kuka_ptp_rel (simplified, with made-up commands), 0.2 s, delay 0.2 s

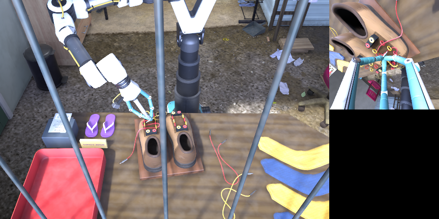R joints 90 75 -106 102 -71 60 4, 475 -269 934, 8 42 -91, -96 -20 -17, 0, tips 0 -9 199, 5 3 199, -4 3 199. Torso joints 397. Base. Camera 1298 -305 1835, -69 8 -72, 14 99 -2

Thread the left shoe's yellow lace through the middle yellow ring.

PTP_REL {A1 0.24, A2 -0.58, A3 -0.20, A4 0.53, A5 -2.66, A6 0.01, A7 2.08}
GRIP(0.0)
